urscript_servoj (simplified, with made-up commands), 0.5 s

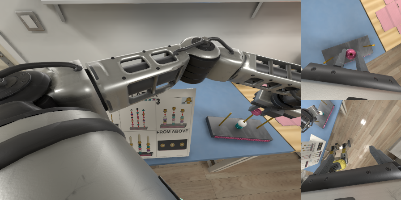R joints -9 137 38 87 -42 110 -154, 346 -312 523, 0 0 -100, 0 -100 0, 110. L joints 89 -11 -100 49 -108 73 73, 588 -76 164, 42 6 -90, 14 -99 0, 29. Torso joints 466. Base. Head 44 48. Camera 97 55 517, 48 47 -74, 70 -72 0
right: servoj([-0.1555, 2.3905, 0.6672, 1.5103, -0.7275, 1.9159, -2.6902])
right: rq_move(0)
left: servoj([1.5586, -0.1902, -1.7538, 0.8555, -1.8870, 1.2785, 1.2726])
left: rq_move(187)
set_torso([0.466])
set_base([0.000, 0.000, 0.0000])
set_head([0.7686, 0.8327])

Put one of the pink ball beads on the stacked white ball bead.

left: servoj([1.4331, -0.2328, -1.8160, 0.7569, -1.9448, 1.1740, 1.2775])
left: rq_move(157)
set_head([0.7675, 0.8321])
